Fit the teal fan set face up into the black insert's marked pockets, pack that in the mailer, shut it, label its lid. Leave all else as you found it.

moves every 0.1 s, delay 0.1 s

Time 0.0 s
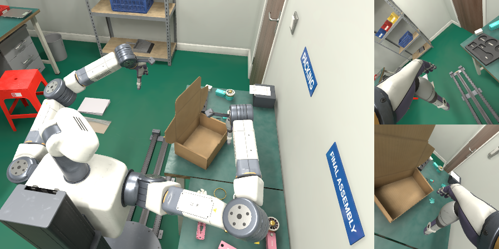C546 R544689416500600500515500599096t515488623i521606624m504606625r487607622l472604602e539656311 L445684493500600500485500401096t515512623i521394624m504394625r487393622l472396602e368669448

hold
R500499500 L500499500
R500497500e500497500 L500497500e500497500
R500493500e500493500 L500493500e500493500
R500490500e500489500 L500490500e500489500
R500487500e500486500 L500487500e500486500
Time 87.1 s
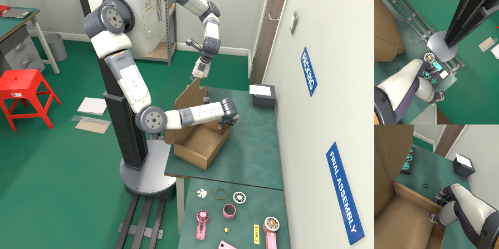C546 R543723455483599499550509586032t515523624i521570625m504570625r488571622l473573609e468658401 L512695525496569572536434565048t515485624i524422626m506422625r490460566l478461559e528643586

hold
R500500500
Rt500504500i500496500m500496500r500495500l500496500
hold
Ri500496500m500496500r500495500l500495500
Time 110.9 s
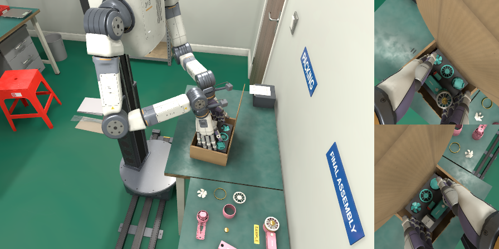C546 R531711440536571561502565424030t556604575i527644596m504653602r482645597l460623585e434669407 L532711442495571430454436438030t556396574i527356597m505346602r483355598l460377585e493673536

R502520507 L497520495e496501500
R501515507 L497514495497500501500m501505504r501510510
R501511506 L497510495m501505505r501511510
R502507506m501497503 L497507494
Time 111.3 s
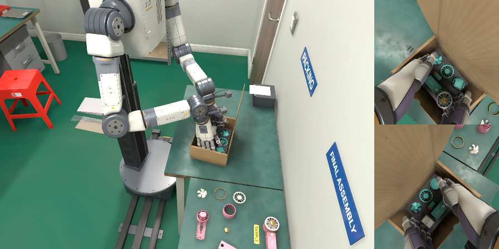C546 R532720440536571561502564424030t556604575i527644596m504653602r482645597l460623585e433670408 L532720442495571429455436438030t556396574i527356597m504347602r482355598l460377585e493674537

R502504507 L497505494m501505505r501508508
Lm501505505r501509509
Li500503503m500505505r501509509
Li500503502
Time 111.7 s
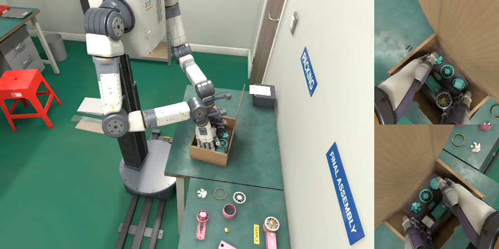C546 R532722440536571561502564424030t556604575i527644596m505653602r482645597l460623585e433670409 L532723442495571429455436438030t556396574i527356597m505347602r482355597l460377585e492674537

R502500506 Li500502501
R502500505 L498499495i500498498
R501499503m500497503 L499498498
R500498501 L499498500i500499499r502509509
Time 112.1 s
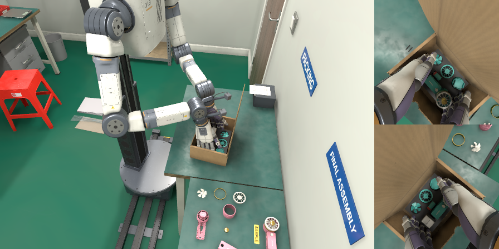C546 R532722440536571561502565424030t556604575i527644596m505653602r482645597l460623585e433670409 L532723442495571429455436438029t556396574i527358598m504347602r482355597l460377585e492674537

R499498499m500498502r501489510e497498494 L500499502m500505506
R499498499 L500499502m500503504
R500499500m500501499r501492507 Lm500503503r501506506
Rm500502498 L499499499m500502502r501505504
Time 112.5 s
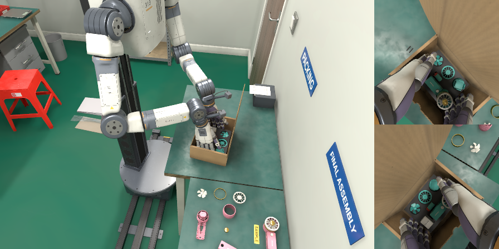C546 R531722439536570562503565424029t556604575i527644596m505651605r482641602l460623585e432670407 L533722444495570429455435439028t556396574i527357597m505350606r483358601l460377585e492674539

R501499502 Lm500501501r501504504
Rm500502498r501495505 Lm499500500r501503503
Rr501495504 Lm499499499r501504504
Rr502496503 Lr500503503
R500499500r502497503 L500500500m500499498r500502502
Rr501499502 Lm500498498
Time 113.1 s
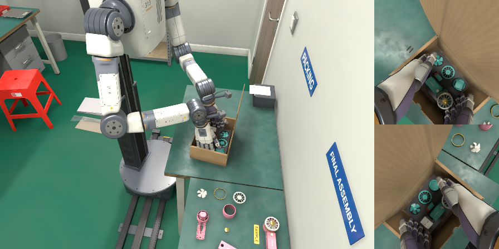C546 R531722439536570562503566425030t556604575i527644596m505653602r482641601l460623585e432670407 L533722444495570428455434440028t556396574i527357597m504349605r483358600l460377585e492674539

R500499500r501499501 Lm500498498r500501501
Rr500499501 Lm500498498
Rr500499501 L500500501r501500500
hold
R500499500r500501500 L500499501
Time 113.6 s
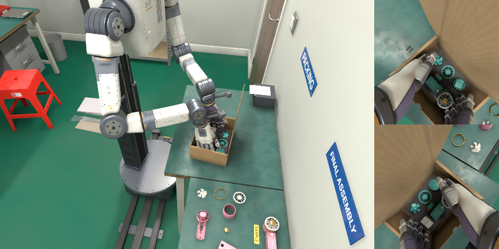C546 R531722438536569562503566425030t556604575i527644596m505653602r483642601l460623585e432670407 L533722444495569428455434440029t556396574i527357597m504347603r483357600l460377585e492674540

R500498499r500501499 L500497501r500499499
R500493499 L500493501
R500485499r500500499 L500486501r499499499
R500474499 L500475500r499499499e505498500
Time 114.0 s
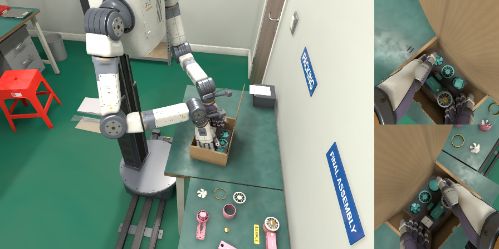C546 R531720438536569563503566425030t556604575i527644596m505653603r483641602l460623585e432669407 L533720444495569428455434440029t556396574i527357597m504347603r483356599l460377585e492674540

R500461500500500500500r499504496 L500461500e508498497
R500455500 L500455500m500499498e508497495
R500462500m500501498 L500461500e507498493
R500473500m500500499r500503496 L500473499m500499499
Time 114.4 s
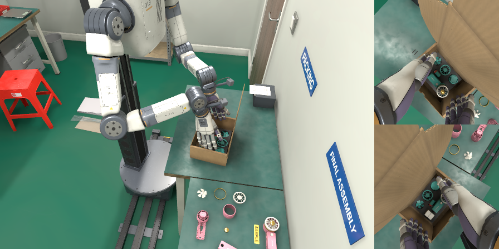C546 R531704438537569562503566425030t556604575i527644596m505653602r483643600l460623585e433668404 L533704444495569428455434440029t556396574i527357597m504347602r482355598l460377585e494674539

R500487500 L500487499
Rr500502497 Lm500500501
Rr499503496 L500500500m500501501
hold
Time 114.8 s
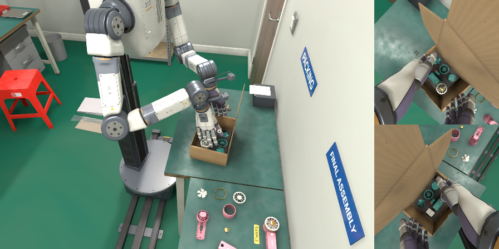C546 R531699438536569563503566425030t556604575i527644596m505653601r483643600l460623585e435668403 L533699444495569428455434440030t556396574i527357597m504346601r482355598l460377585e496673537

R498498499 L500498503
R493492495r500503496 L501492509
R487484490 L502484517
R481476485 L503476526e510498520
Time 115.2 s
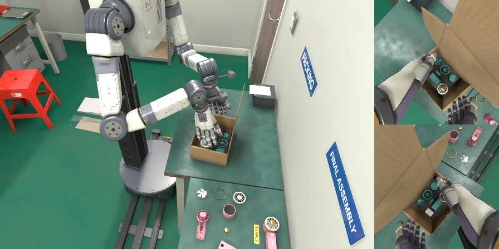C546 R529697437536569563503566425030t556604575i527644596m505653601r482643600l460623585e434667402 L533697446495569428455434440029t556396574i527357597m504347602r482355598l460377585e496673538

R477470482 L503472532e520494527
R476468481 L503470534e529490532
R478471482m500500501 L503470534e525490529
R482477485 L503469534e516492525
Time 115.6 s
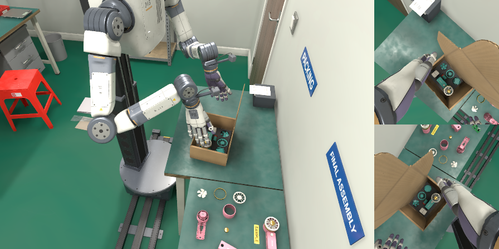C546 R520684429537569562503566425030t556604575i527644596m505653601r483644600l460623585e427663395 L534685460495569428455434440029t556396574i527357597m504347602r482355598l460377585e503671549

R488484490 L503469534
R494493496 L503469534
L503471532
L503478525e510493515
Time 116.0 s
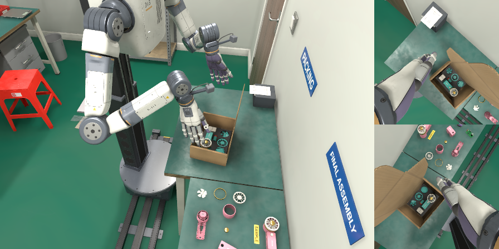C546 R515679425536569563503566425030t556604575i527644596m505653602r483644600l460623585e423659391 L535672474495569428455434440029t556396574i527357597m504347602r482355598l460377585e507668558

R501500500 L503486517e513491514
L502493508e509494509
hold
hold
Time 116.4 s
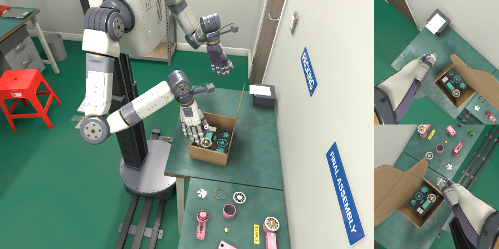C546 R516679426536569563503566425030t556604575i527644596m505653602r483644600l460623585e424660391 L536667480495569428455434440029t556396574i527357597m504347602r482355598l460377585e511666564

hold
hold
hold
B502493499
B505479496
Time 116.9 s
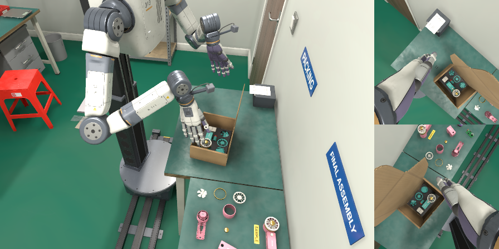C546 R516679426536569563503566425030t556604575i527644596m505653602r483644600l460623585e424660391 L536667480495569428455434440029t556396574i527357597m504347602r482355598l460377585e511665564

B508464492
L498500493 B510454490
B510454490
B509461492
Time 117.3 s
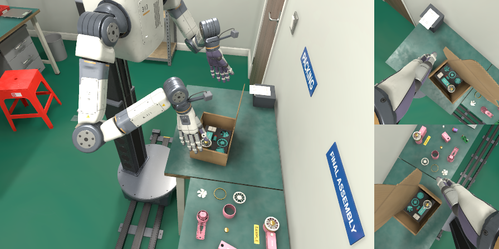C546 R512679411538569562501566425030t556604575i527644596m505653602r483644600l460623585e420660378 L534667465493569428454433441029t556396574i527357597m504347602r482355598l460377585e511665549

B506476495
hold
hold
hold
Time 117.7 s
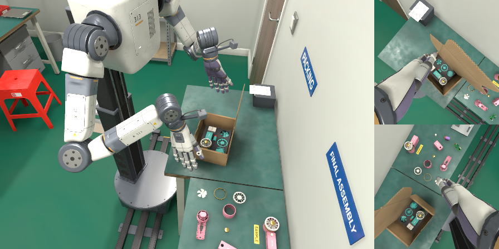C546 R509679396539568562500567426030t556604575i527644596m505653602r483644600l460623585e416660366 L531667450492569428453434441029t556396574i527357597m504347602r482355598l460377585e510666535

hold
hold
hold
hold
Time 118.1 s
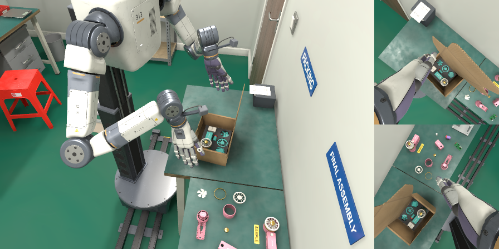C546 R509679398539569561500566425030t556604575i527644596m505653602r483644600l460623585e416660367 L531667452492569428453434442029t556396574i527357597m504347602r482355598l460377585e510666536

hold
hold
R500504500e500504500 L500504500e500504500
R500512499e500512500 L500512499e500512500
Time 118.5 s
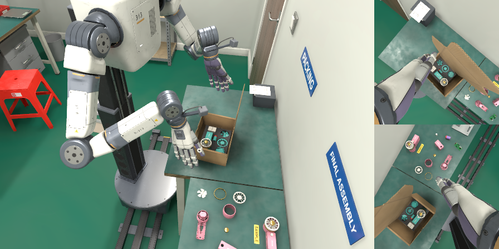C546 R509679398539569561500566425030t556604575i527644596m505653602r483644600l460623585e416660367 L531667452492569428453434442029t556396574i527357597m504347602r482355598l460377585e510666536

R500520499e500519500 L500520499e500519500
R500525500e499522501 L500524500e499522501
R500525500e498522501 L500525501e498522502
R500522501e499522500 L500523501e499522501
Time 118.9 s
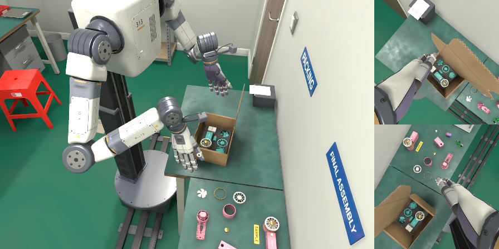C546 R509686398539569561500566425030t556604575i527644596m505653602r483644600l460623585e416666367 L531674452492569428453434442029t556396574i527357597m504347602r482355598l460377585e510672536

R500515500e502520499 L500516500e502520497
R500507500e502511499 Le503511496
hold
hold
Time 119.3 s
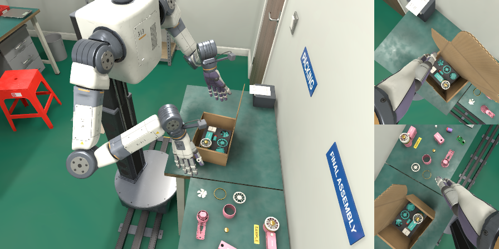C546 R509693398539569561500566425030t556604575i527644596m505653602r483644600l460623585e416674367 L531681452492569428453434442029t556396574i527357597m504347602r482355598l460377585e510680536

hold
hold
R502497500498497498500 L501504499499500497500
R505494501496494496500 L501507498497499493500
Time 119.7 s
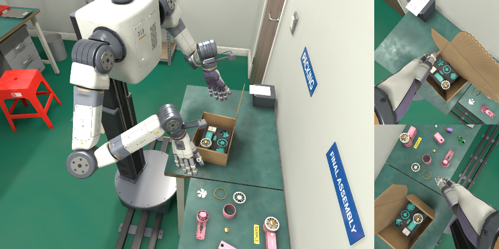C546 R509693398539569561500566425030t556604575i527644596m505653602r483644600l460623585e416674367 L531681452492569428453434442029t556396574i527357597m504347602r482355598l460377585e510680536

R509490502493490494500 L502511499495499488500
R511488504491487492500 L502513499494498485500
R512487504490486491500 L503515499493498483500
R511487503491486491500 L503514500493498483500
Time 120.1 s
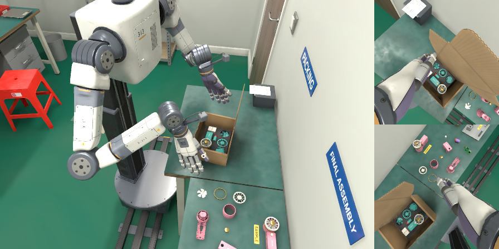C546 R513689399537571560516559421030t556604575i527644596m505653602r483644600l460623585e418672364 L533685451504565424444438445029t556396574i527357597m504347602r482355598l460377585e506680543

R512487502491486491500 L504512503493498483500e485495529
R512487503491486491500 L506509507493498484500
R512487504490486491500 L508506513493498483500
R511487505490486491500 L509504518493498483500
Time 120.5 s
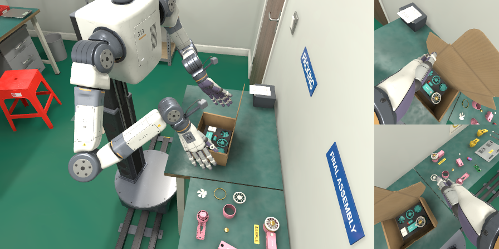C546 R517684400534575557540544419030t556604575i527644596m505653602r483644600l460623585e421670361 L535689452520554418431449449029t556396574i527357597m504347602r482355598l460377585e499678555

R511487505491487491500 L510501522493499484500e474489534
R510488506491487491500 L512498525493498484500e465490532
R510489506491486491500 L513496527493498483500e458490528
R509489507491486490500 L512496527493498483500e457490523
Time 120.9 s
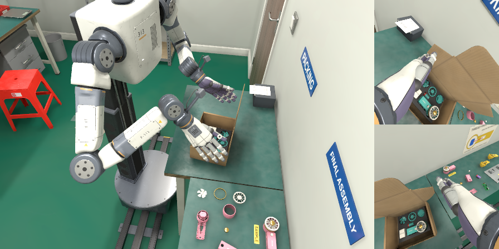C546 R522679402533578553560526425030t556604575i527644596m505653602r483644600l460623585e423668358 L540689460533539414421462452029t556396574i527357597m504347602r482355598l460377585e488674568

R509490508491486490500 L510497524494498486500e460493516
R508490510490486491500 L507498517496499491500e467496507
R508491511490486491500 L504499509498499495500
R507492511491486491500 L502500503
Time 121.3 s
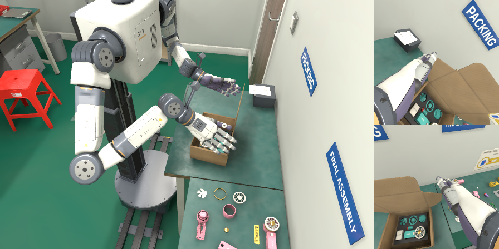C546 R526674405533581549577507437030t556604575i527644596m505653602r483644600l460623585e425665356 L544687470541525412416474453029t556396574i527357597m504347602r482355598l460377585e472670575

R507493512491486491500
R506493514491486491500
R506494515491486491500
R505494516491486491500
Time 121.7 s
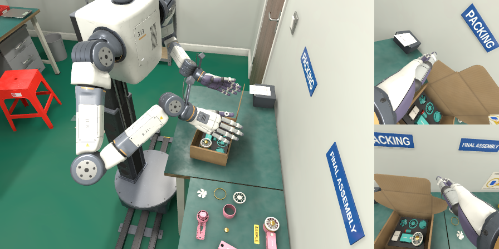C546 R529671411534583545588488454030t556604575i527644596m505653602r483644600l460623585e426664354 L545687471542524413415476452029t556396574i527357597m504347602r482355598l460377585e470670575

R504495516490486491500
R504496517491486491500
R504496518491486491500
R503496519491486491500
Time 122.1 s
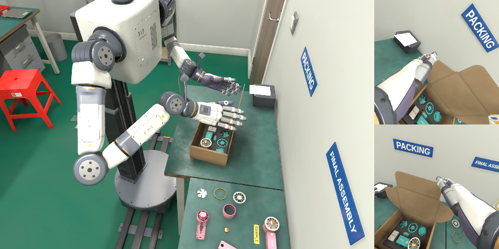C546 R530669417536584540593471476030t556604575i527644596m505653602r483644600l460623585e428663353 L545687471542524413416476452029t556396574i527357597m504347602r482355598l460377585e470670575

R503496519491487491500
R503496519491486491500
R504497519491486491500e512494495
R507499518491486491500
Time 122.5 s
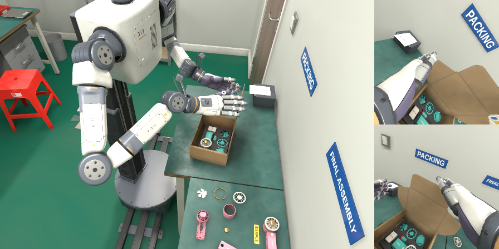C546 R532667425540584537590457500030t556604575i527644596m505653602r483644600l460623585e432662353 L545687471542524413416476452029t556396574i527357597m504347602r482355598l460377585e470670575

R512505517491487491500
R517510515493489493500
R520516510496493496500
R518518505
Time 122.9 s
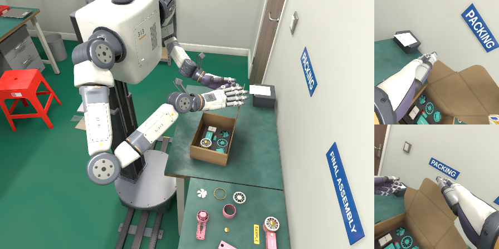C546 R537669432544583534583448522030t556604575i527644596m505653602r483644600l460623585e439661353 L545687471542524413416476452029t556396574i527357597m504347602r482355598l460377585e470670575

R505515503500500499500
R492509504
R484507505499500499500r500501498
R484508504499500499500
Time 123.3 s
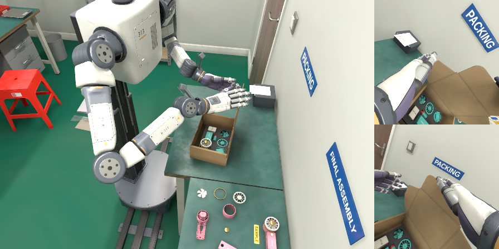C546 R540674434545583534580446525030t556604575i527644596m505653602r483644598l460623585e440664355 L545687471542524413416476452029t556396574i527357597m504347602r482355598l460377585e470670575

R485510504500500498500
R486512505500501498500r499501498
R485515505499501497500l499499501
R486517504499500497500r499496502l499498502
